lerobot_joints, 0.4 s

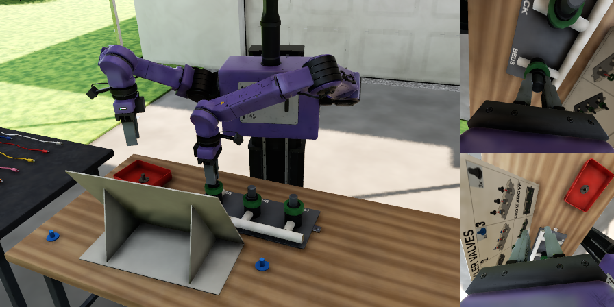R joints 142 59 59 96 -19 -128 -27, 476 -328 290, 0 -1 -100, -96 -27 0, 31. L joints 120 -10 69 87 -33 -81 16, 372 -143 107, 0 0 -100, 100 -4 0, 23. Torso joints 726. Base. Camera 1413 179 799, -85 -21 -49, -21 98 -6
{"right_j1.pos": 141.6, "right_j2.pos": 58.8, "right_j3.pos": 58.8, "right_j4.pos": 96.2, "right_j5.pos": -18.7, "right_j6.pos": -127.8, "right_j7.pos": -26.9, "right_grip.pos": 33, "left_j1.pos": 120.3, "left_j2.pos": -9.7, "left_j3.pos": 68.8, "left_j4.pos": 87.3, "left_j5.pos": -33.0, "left_j6.pos": -81.2, "left_j7.pos": 15.6, "left_grip.pos": 24, "t1.pos": 725.7, "forward.pos": 0.0, "left.pos": 0.0, "turn_left.pos": 0.0}

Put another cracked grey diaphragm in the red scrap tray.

{"right_j1.pos": 136.6, "right_j2.pos": 59.5, "right_j3.pos": 60.7, "right_j4.pos": 115.9, "right_j5.pos": -28.5, "right_j6.pos": -112.0, "right_j7.pos": -18.1, "right_grip.pos": 33, "left_j1.pos": 126.2, "left_j2.pos": 0.9, "left_j3.pos": 71.3, "left_j4.pos": 96.5, "left_j5.pos": -29.2, "left_j6.pos": -85.1, "left_j7.pos": 16.0, "left_grip.pos": 11, "t1.pos": 725.7, "forward.pos": -0.1, "left.pos": 0.0, "turn_left.pos": 0.0}
